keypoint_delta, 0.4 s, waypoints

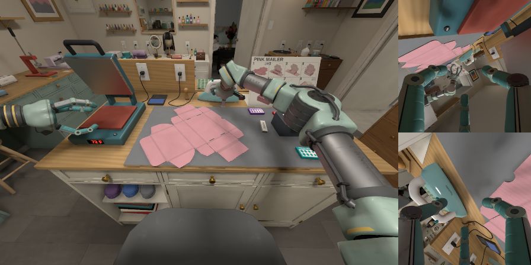R 123 336 678, 1 73 68, -87 34 -35, 75, tips 0 -45 146, 40 23 146, -39 23 146. L -395 270 411, 67 37 64, -70 3 71, 74, tips 0 45 147, 39 -22 147, -39 -22 147. Base. Head 1 41. Camera 1308, 0 66 75, 100 0 0

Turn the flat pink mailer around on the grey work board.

R500500500504498502496501499t500499500i500500500m500500500 L580597511583459460526476412t500500500i500500500m500500500 B500500500
